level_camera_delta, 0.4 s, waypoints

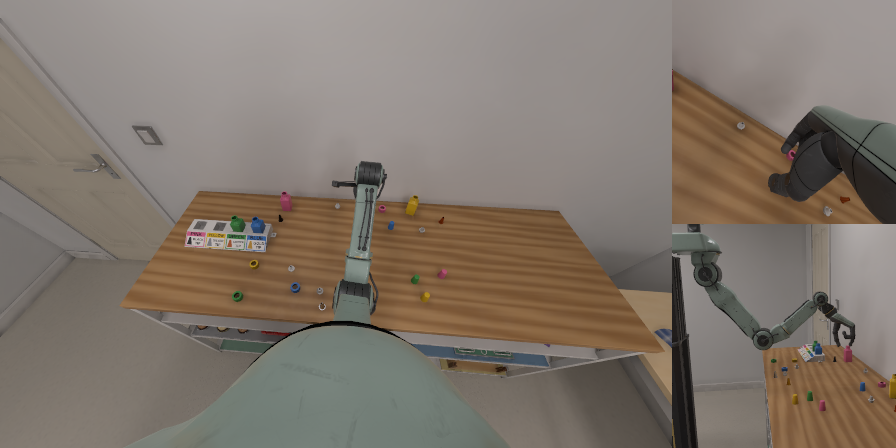R 95 621 627, 0 100 0, 18 0 98, 23, tips 20 27 149, 20 86 150, 8 53 90, -13 48 80. Base. Head 5 50. Camera 818, 0 77 64, 100 0 0

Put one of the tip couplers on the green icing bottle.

R652479503500499500501t500500500i500500500m500500500r500500501 B500500500 E501500
